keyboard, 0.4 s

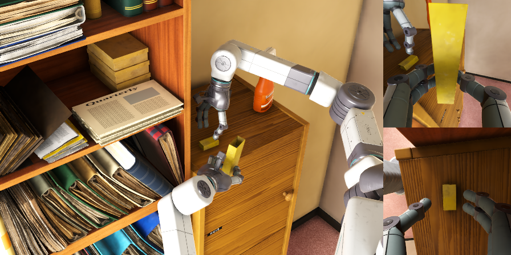R 59 973 1260, -18 98 -11, -55 0 84, 50, tips 0 -34 145, 12 33 147, -12 33 147. L 111 971 1088, 44 35 83, 84 17 -52, 19, tips 0 17 145, 12 -19 146, -12 -18 146. Camera 2281, 0 61 79, 100 0 0

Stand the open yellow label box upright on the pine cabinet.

R> d17 r76 s38 k1 q11 j6 L> x15
